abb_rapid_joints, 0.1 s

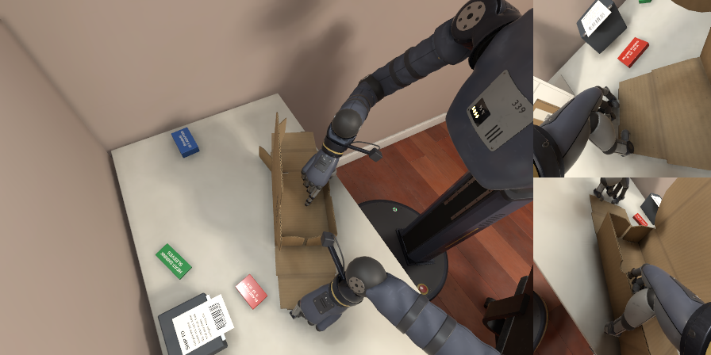R joints 26 22 -46 116 30 -83 11, 434 -24 18, -6 -6 -100, 71 70 -8, 67, tips 16 -8 123, 14 105 124, 6 44 74, -10 40 66, -21 39 60. L joints 57 59 -80 110 41 -73 80, 497 285 2, -17 -6 -98, -91 -37 18, 30, tips 16 -16 107, 16 -79 107, 6 -43 74, -10 -40 66, -21 -39 60. Torso joints 731. Base. Camera 623 380 776, -4 -52 -85, -100 9 0
T_ROB_R: MoveAbsJ [25.7,21.5,-46.3,115.5,29.9,-83.2,11.2], vmax, fine, tool0;
T_ROB_R: g_MoveTo 67.5;
T_ROB_R: Set_thumb [16.0,-8.3,122.8];
T_ROB_R: Set_index [14.2,104.6,123.8];
T_ROB_R: Set_middle [6.0,43.8,74.4];
T_ROB_R: Set_ring [-9.6,40.4,66.4];
T_ROB_R: Set_little [-21.3,39.0,59.8];
T_ROB_L: MoveAbsJ [57.0,58.7,-80.1,109.5,41.0,-72.7,80.4], vmax, fine, tool0;
T_ROB_L: g_MoveTo 29.7;
T_ROB_L: Set_thumb [15.9,-16.3,106.9];
T_ROB_L: Set_index [15.8,-78.6,107.4];
T_ROB_L: Set_middle [6.3,-43.4,74.0];
T_ROB_L: Set_ring [-9.7,-40.2,66.2];
T_ROB_L: Set_little [-21.5,-39.2,59.7];
Set_torso [730.8];
Set_base [0.0,0.0,0.0];

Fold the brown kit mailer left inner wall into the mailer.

T_ROB_R: MoveAbsJ [26.6,20.3,-47.5,112.6,30.4,-85.4,11.1], vmax, fine, tool0;
T_ROB_R: g_MoveTo 51.8;
T_ROB_R: Set_thumb [15.7,-8.2,122.8];
T_ROB_R: Set_index [18.1,91.4,127.4];
T_ROB_R: Set_middle [6.0,43.9,73.8];
T_ROB_R: Set_ring [-9.7,40.4,65.6];
T_ROB_R: Set_little [-20.4,39.0,59.4];
T_ROB_L: MoveAbsJ [57.5,57.9,-79.8,109.6,41.9,-73.5,80.0], vmax, fine, tool0;
T_ROB_L: g_MoveTo 29.5;
T_ROB_L: Set_thumb [16.6,-16.1,106.7];
T_ROB_L: Set_index [16.1,-77.2,107.6];
T_ROB_L: Set_middle [6.3,-43.4,74.1];
T_ROB_L: Set_ring [-9.8,-40.2,66.3];
T_ROB_L: Set_little [-21.3,-39.2,59.8];
Set_torso [729.8];
